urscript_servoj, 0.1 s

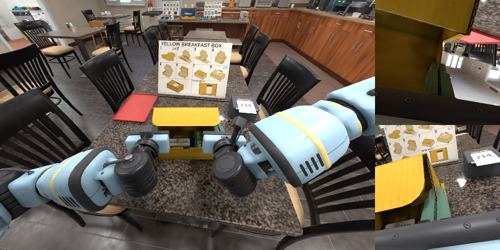R joints 142 20 -130 128 -164 92 130, 560 -102 891, 96 -2 -27, -2 -100 -1, 2. L joints 91 33 -77 129 -9 -95 80, 559 109 892, 96 2 -28, -3 100 -2, 2. Torso joints 314. Base. Head 0 44. Camera 225 0 1219, 72 0 -69, 0 -100 0
servoj([2.4809, 0.3409, -2.2671, 2.2347, -2.8665, 1.6081, 2.2722]) # right
rq_move(250) # right
servoj([1.5942, 0.5745, -1.3487, 2.2477, -0.1555, -1.6534, 1.3974]) # left
rq_move(250) # left
set_torso([0.314])
set_base([0.000, 0.000, 0.0000])
set_head([-0.0005, 0.7673])

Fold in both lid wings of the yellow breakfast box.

servoj([2.4779, 0.3373, -2.2624, 2.2282, -2.8588, 1.6136, 2.2715]) # right
rq_move(157) # right
servoj([1.5952, 0.5745, -1.3463, 2.2486, -0.1463, -1.6513, 1.3955]) # left
rq_move(254) # left
set_base([0.000, 0.000, -0.0003])
